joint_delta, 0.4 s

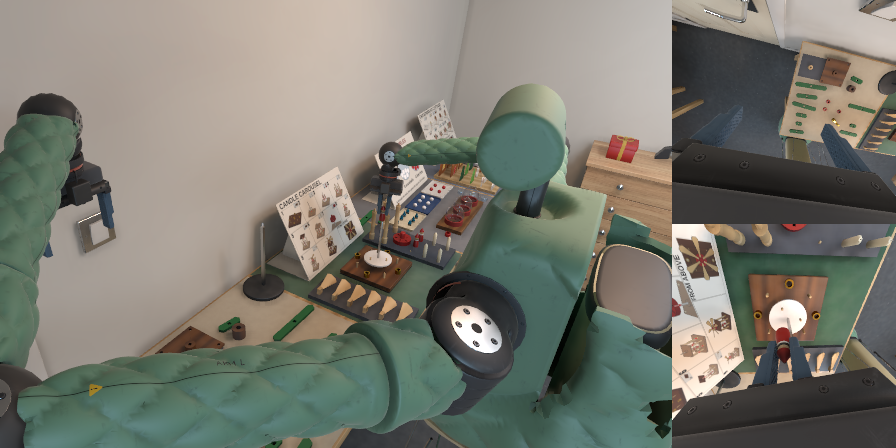R joints 69 89 -82 105 -83 78 -91, 588 -649 230, -5 17 -98, -97 -26 0, 17. L joints 110 58 -91 103 104 -103 45, 741 362 575, 0 0 -100, 0 -100 0, 110. Torso joints 770. Base. Camera -8 764 1051, 42 -75 -50, -85 -52 6

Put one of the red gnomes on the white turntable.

R449478477476480428490483 B500500500
